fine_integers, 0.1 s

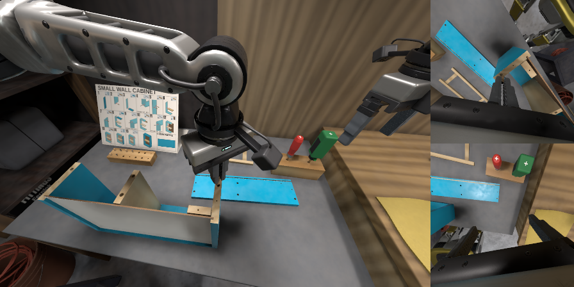R 359 -330 341, 0 0 -100, 26 -97 0, 109. L 295 -6 278, 0 0 -100, -50 87 -1, 6. Base. Head 0 44. Camera 122 0 542, 72 0 -70, 0 -100 0
35945,-33033,34081,31104,4086,-1,10916,29535,-569,27832,-8146,30306,-91,618,0,0,0,2,7696

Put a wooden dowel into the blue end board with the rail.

35945,-33034,34079,31104,4085,-1,10916,29685,-620,27533,-8150,30304,-89,0,-10,-3,1,2,7692
